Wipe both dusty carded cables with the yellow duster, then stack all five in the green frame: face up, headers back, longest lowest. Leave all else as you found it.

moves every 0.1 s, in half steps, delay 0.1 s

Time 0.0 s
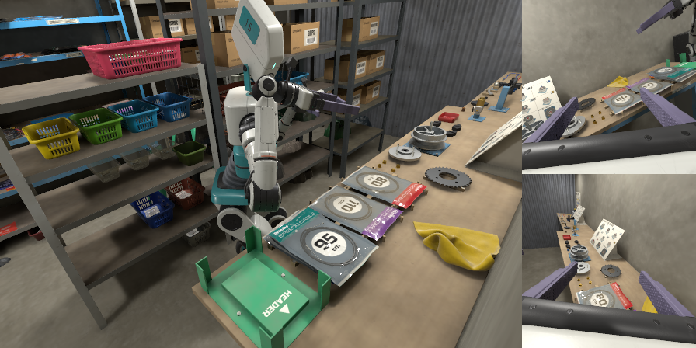C530 R564567469593529522524500403128e496611414 L575600562540507408409516462128e515659646

hold
R500496500 L500496500
R500486500e500486500 L500486500e500486500
R500470500e500472500 L500470500e497470499
R500458500e500458500 L500458500e500458500
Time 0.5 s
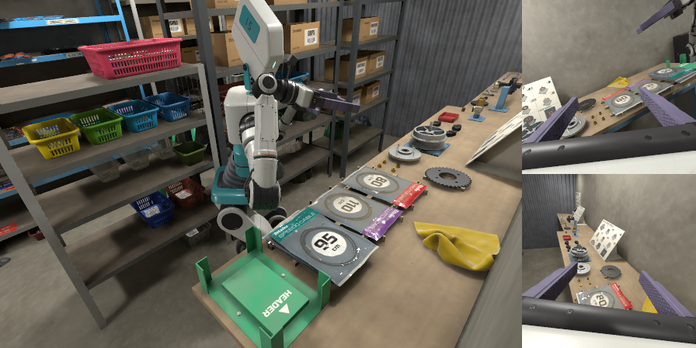C530 R564565469593529522524500403128e496609413 L575598562540507408409516462128e516658646

R500450500e499448498 L500450500e508454503
R500450500e498448496 L500450500e510454502
R500456500e499456498 L500458500e503458501
R500462500e500462500 L500462500e498460501
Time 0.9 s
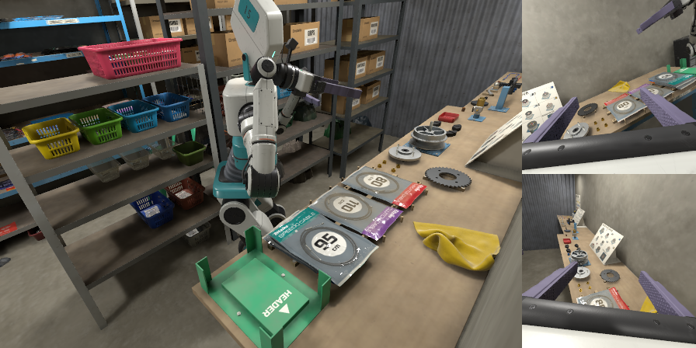C530 R564554469593529522523500403128e496599413 L575587562540507408409516462128e517648646

R500462500e500462500 L500462500e497460499
R500460500e500460500 L500458500e500460500
R500460500e500462500 L500460500e499460498
R500460500e500460500 L500460500e499460498
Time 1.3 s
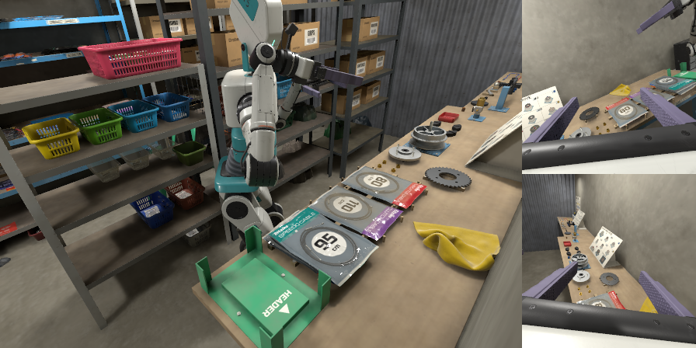C530 R564546469593529522523500403128e496590413 L575578562540507408409516462128e517639646

R500460500e500460500 L500460500e500460500
R500462500e503462501 L500462500e498462501
R500470500e504474503 L500472500e489466497
R500486500e504488503 L500486500e487480496
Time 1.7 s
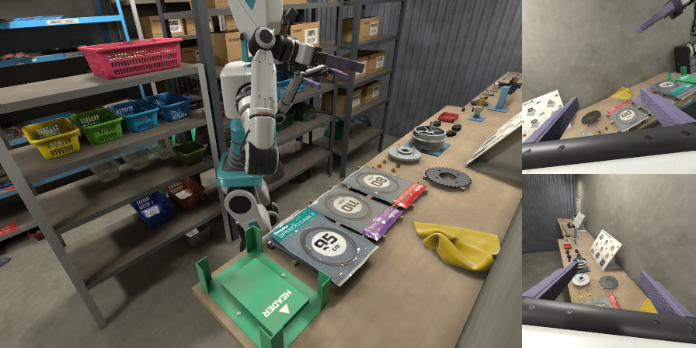C530 R564537469593529522524500403128e496581413 L575570562540507408409516462128e517630646

hold
hold
hold
hold
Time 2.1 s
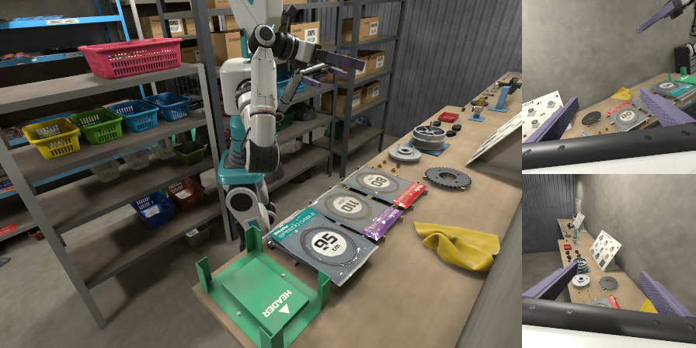C530 R564536469593529522523500403128e496580414 L575569562540507408409516462128e515628646

hold
B494500497
B480500492
B465500486
B455501482
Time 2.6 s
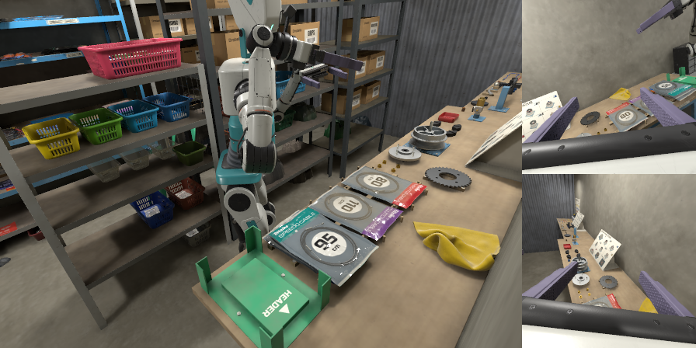C530 R561537468593530521522500403128e491580413 L573569561538507408408515463128e513628645

B454501481
B462501484
B478500490
B493500496
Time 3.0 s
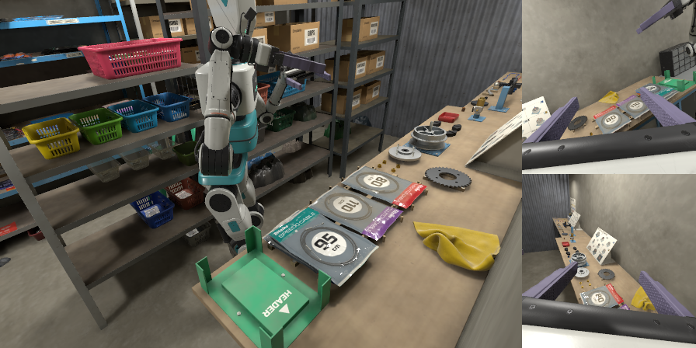C530 R535536464594529516517500401128e465580413 L553569556534507406407516468128e499628644

B501500494
B502500486
B501500477
B500500469
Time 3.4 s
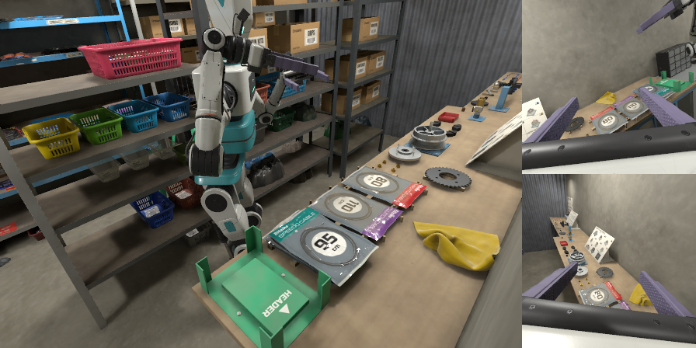C530 R533536462595529514515500401128e460580413 L552569554531507405406515470128e500628643

R499500498 B500500461
L501500497 B500500454
B499500448
B499500442
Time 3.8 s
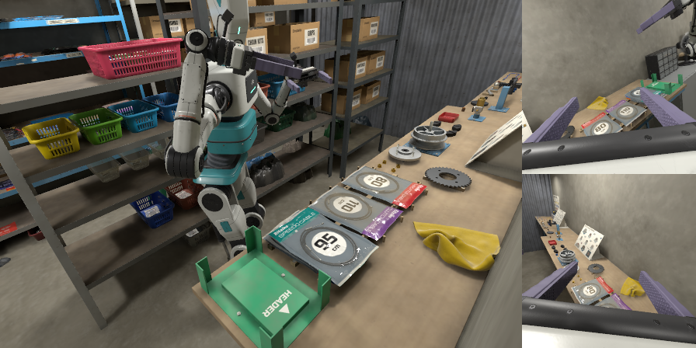C530 R522536453596529503503500400128e445580413 L552569542520507402403516481128e510628636

B500500436
B500500431
R500500500 B500500427
B500500424
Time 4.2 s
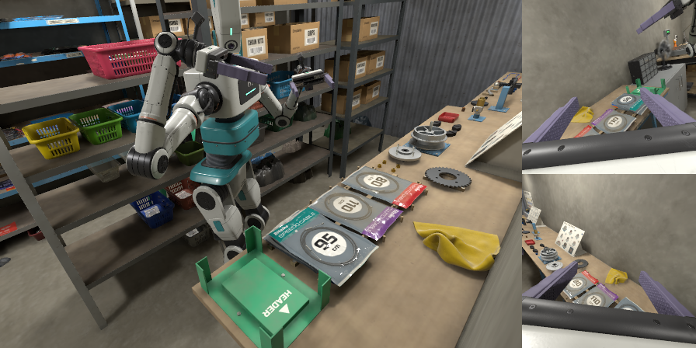C530 R502536442594529485484500401128e418580417 L548569523501507400401516500128e526628624

B500500421
R500500500 B500500419
B500500418
B500500418
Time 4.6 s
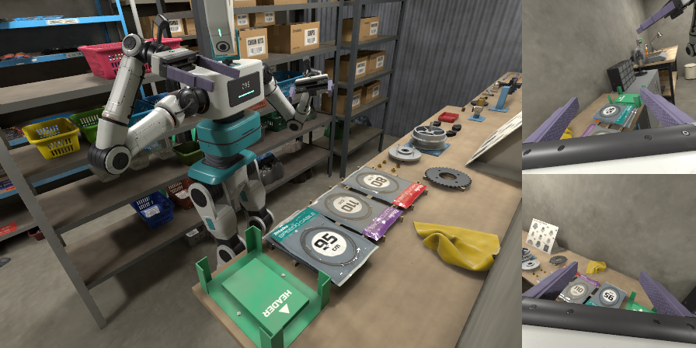C530 R474536433588529463461500408128e387580429 L539569501477507403404516524128e541628604

B500500419
B500500420
B500500422
B500500425
